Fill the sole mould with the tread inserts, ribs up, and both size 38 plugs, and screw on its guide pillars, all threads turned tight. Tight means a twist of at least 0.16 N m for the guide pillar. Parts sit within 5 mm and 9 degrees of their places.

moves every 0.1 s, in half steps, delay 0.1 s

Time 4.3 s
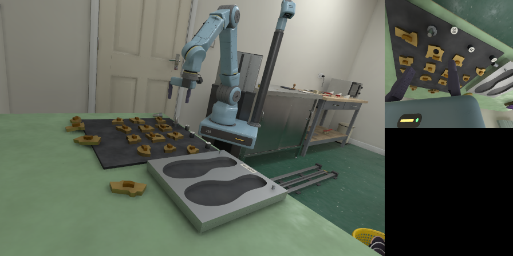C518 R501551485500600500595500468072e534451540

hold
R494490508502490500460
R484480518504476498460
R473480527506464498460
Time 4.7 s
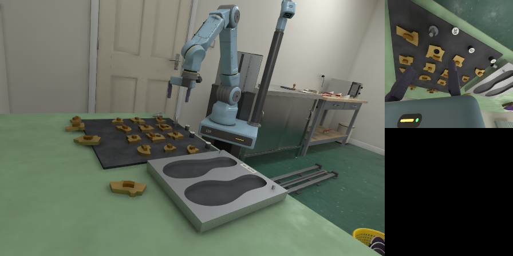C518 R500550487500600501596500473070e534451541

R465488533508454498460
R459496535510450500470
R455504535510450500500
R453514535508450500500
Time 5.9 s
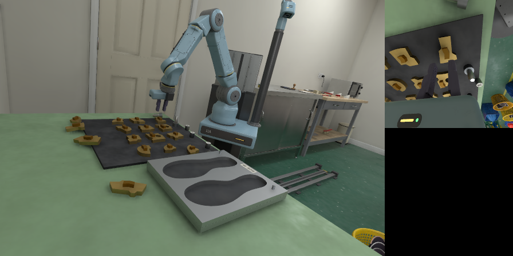C518 R476571503490599514582500558023e516459538

hold
hold
R500500500
R500504500
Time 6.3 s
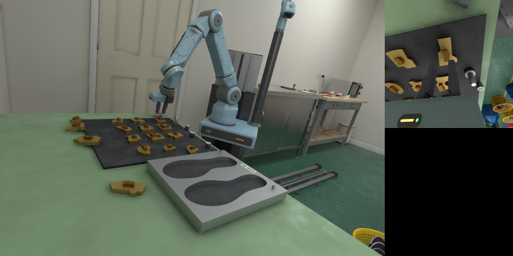C518 R476573504490598514581500558023e514460537

R500516506
R498530512500502500500
R498532510
R500526504
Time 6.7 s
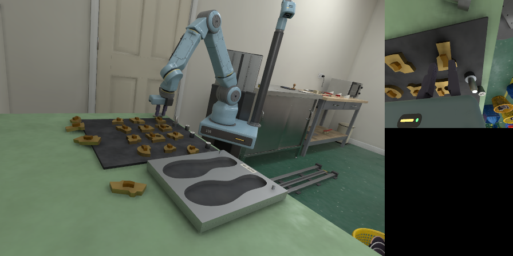C518 R475577505490598514582500558023e513461536

R500516500
R498510498
hold
hold
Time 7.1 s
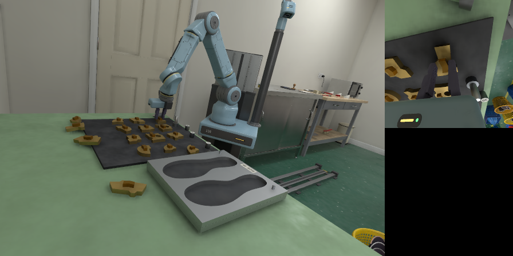C518 R475580505490598514582500558023e511463534

R500500500500500500477
hold
hold
hold
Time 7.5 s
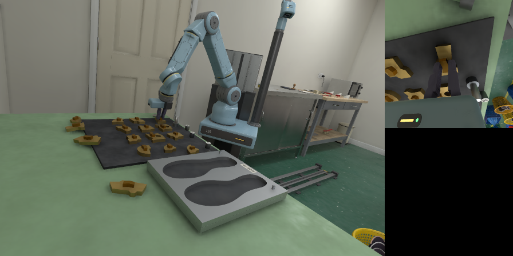C518 R475580505490598514582500558014e511464534

hold
hold
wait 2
R500474500
R504448498500502500500
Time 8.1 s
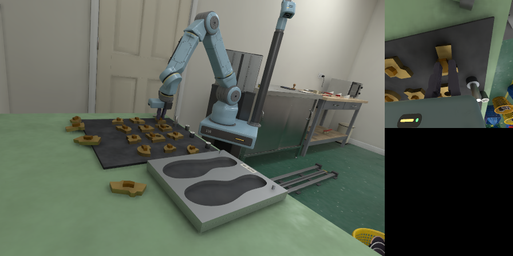C518 R475580505490598514582500558013e511464534

R520436483500518500500
R537442461500536500500
R551460445502550500500
R558476438502556500500
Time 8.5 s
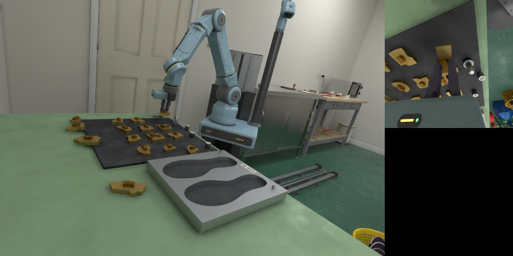C518 R481567500493598516591500542013e518458536

R562488434500558500500
R562490434500560500500
R562490432500560500500
R562492430500558500500
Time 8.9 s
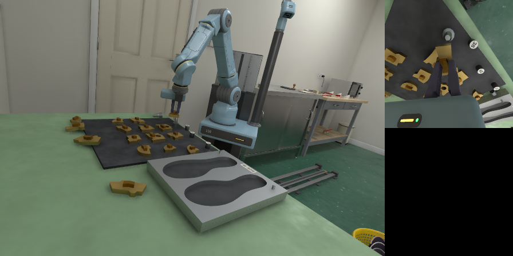C518 R494565485500598518600500498013e524459528

R562494426500558500500
R562496424500558500500
R560496422500558500500e515518460
R558496422500558500500
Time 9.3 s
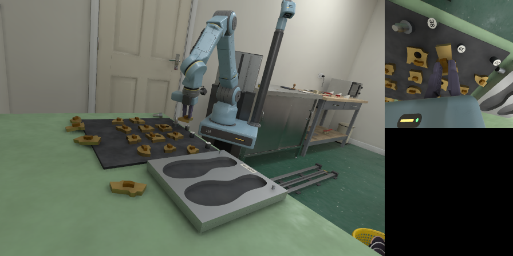C518 R507564469507598516589501455013e529461519

R556498421500558498500
R556498419500560500500
R554498417500560500500
R554500415500558500500
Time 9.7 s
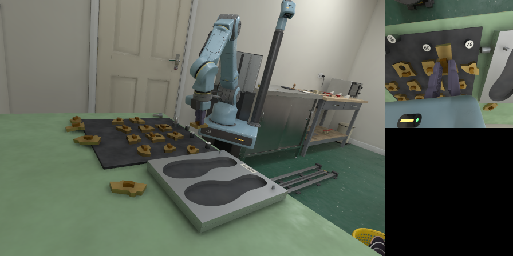C518 R520563451513598511561501421013e534466510

R552500415500558500500
R550500413500558500500
R548500413500558500500
R546502413500560500500
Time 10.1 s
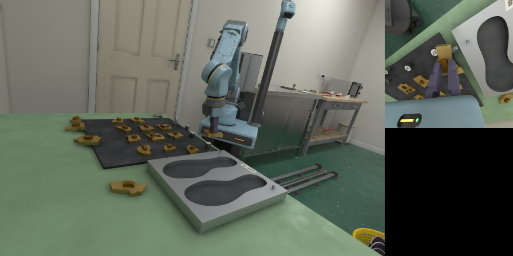C518 R531563432517598505522501402013e541472500

R544504415498560500500
R542504413498560500500
R538504413500558500500
R536504413500558500500
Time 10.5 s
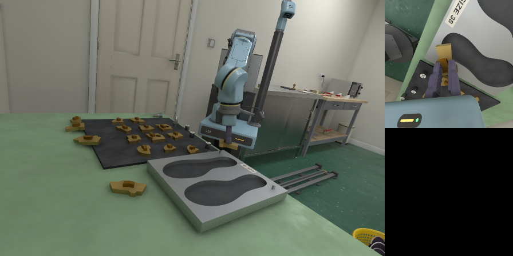C518 R540564416517598497482500402013e549481489

R534506415500558500500
R534508415500558500500
R530514419500558500500
R524516425500554500500
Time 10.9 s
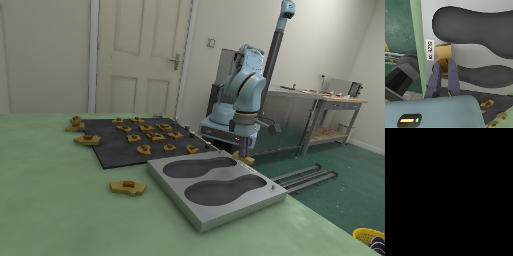C518 R548566397515599491442501419013e557496479

R517522444498540500500
R509530468498524502500
R502522486500512502500
R500510494500504500500
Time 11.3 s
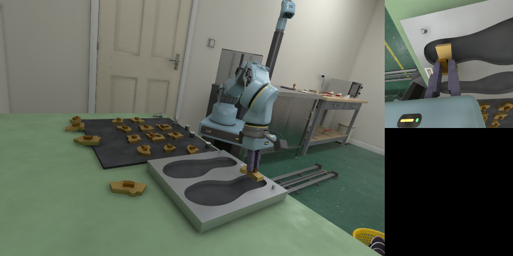C518 R553571384510599486420500441013e560511472

hold
hold
hold
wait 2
R498498500
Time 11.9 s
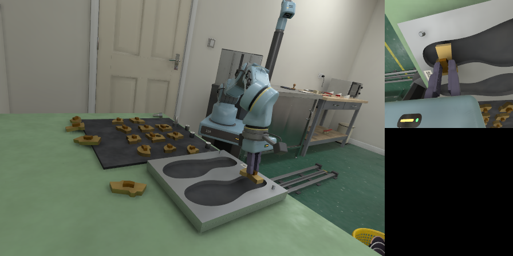C518 R553572384510599486419500441013e560513471

hold
R498498502
hold
hold
R500500498
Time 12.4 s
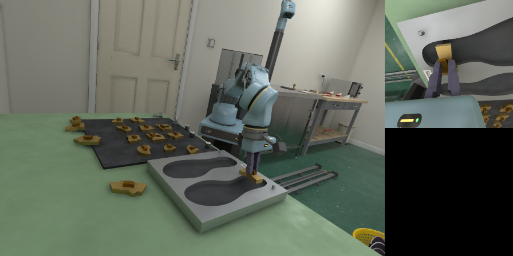C518 R552572384510598486419500441013e560513471

R496502496
R494504494
R494506494500500502500
R496508496
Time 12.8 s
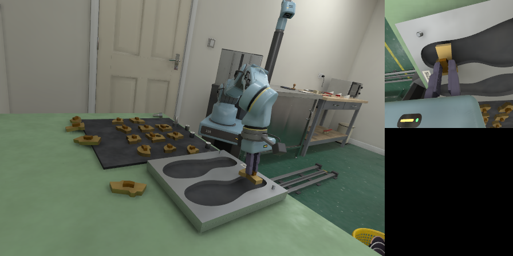C518 R552572383510599486419500441013e559515471

R500508498
R500506500
R500508500
R500508500
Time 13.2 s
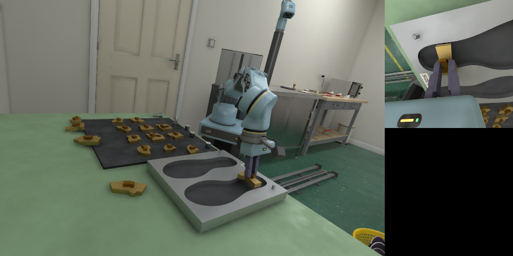C518 R551574383509599486419499441013e559517470

R500508500
R500508500
R500508502
R500508502
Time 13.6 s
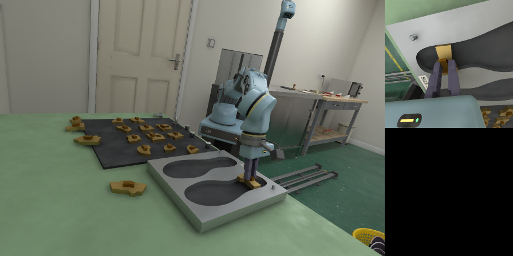C518 R551576382509599486419499441013e559518470

R500506500
hold
hold
R500500500500500500510
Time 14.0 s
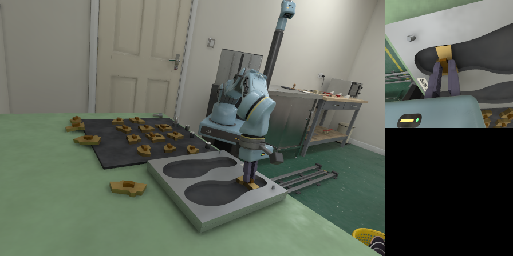C518 R551578383509599486419500441013e559518470

R500500500500500500507
hold
hold
R498500500
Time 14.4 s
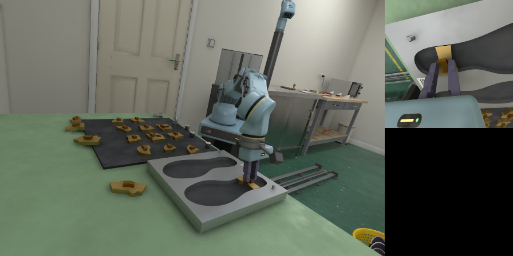C518 R551578383509599486419499441020e559518470

R498492498
R496478498
R478470489494510496500
R451466475480526487517
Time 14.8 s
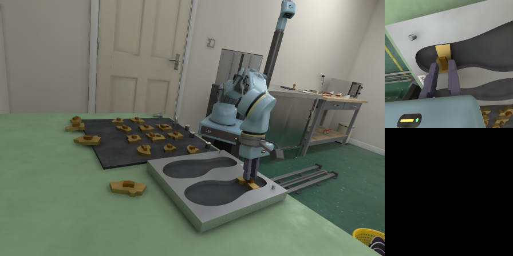C518 R551575382510599486419499442020e558518470

R427474464472538483500
R413484460468542483500
R405494457466540487500
R397496461466538489500
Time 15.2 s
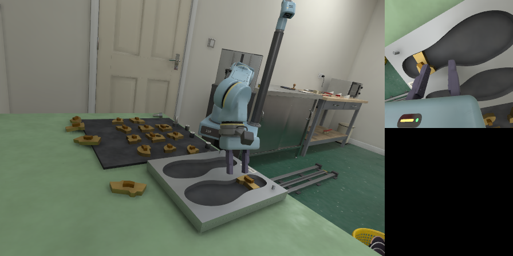C518 R534570374513592463406500466037e550515471

R395498465468538493500
R395500469470536495500
R395502473470534497500
R391502477470532499500
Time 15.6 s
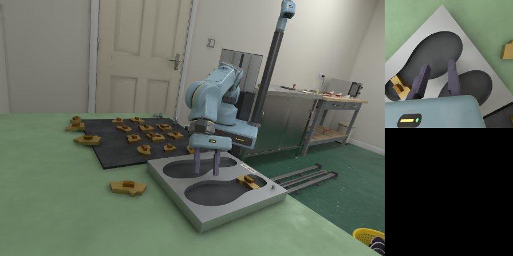C518 R512570367504580440400500493037e539516473

R390504481472532501500
R388506487474530501500
R390506491474530503500
R390508495474530505500
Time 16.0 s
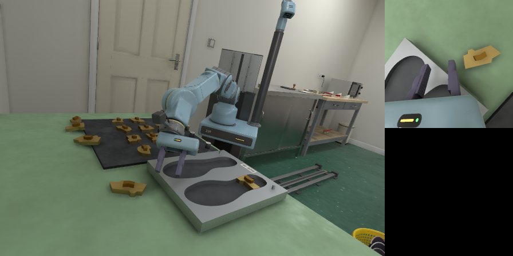C518 R488571364489567426401500516037e529522474

R406510498478524505500
R432512500484518506500
R462510501492510504500
hold
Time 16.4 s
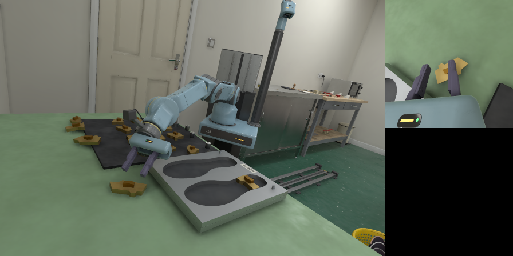C518 R471573363474555421405500531037e522531475

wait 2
R500500500
hold
R500504500
R500520502500502502500
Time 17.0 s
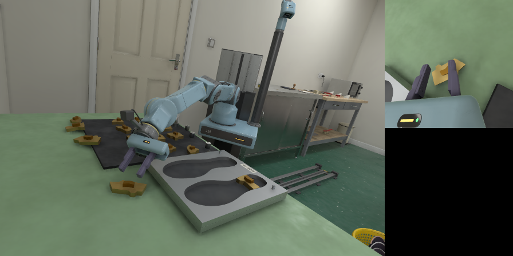C518 R470573363473555421405500532037e521533475

R500534504500502504500
R500534504
R498526502
R500516500
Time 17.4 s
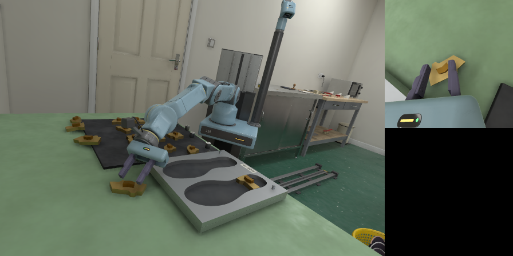C518 R469578364472554421405498533037e521534475

R502510498
hold
hold
R500498500500500500463
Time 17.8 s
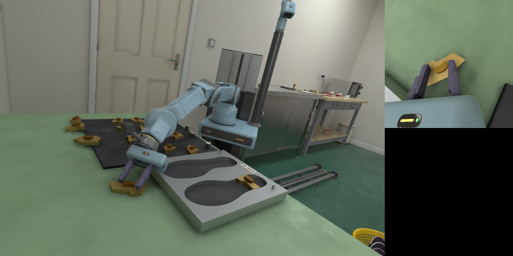C518 R470581364472554421405498533037e521536475

hold
hold
hold
hold
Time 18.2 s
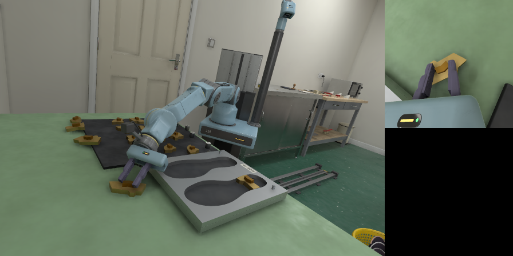C518 R470581364472554421405498533028e521536475

hold
hold
hold
R500480500
R498462506
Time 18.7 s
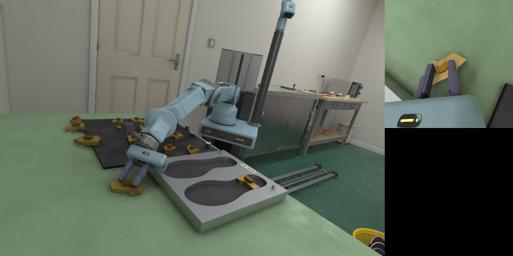C518 R470581364472555421405498533028e521536475

R487458534506498498500
R474470563514496498500
R468478585516494496500
R468484593516492494500
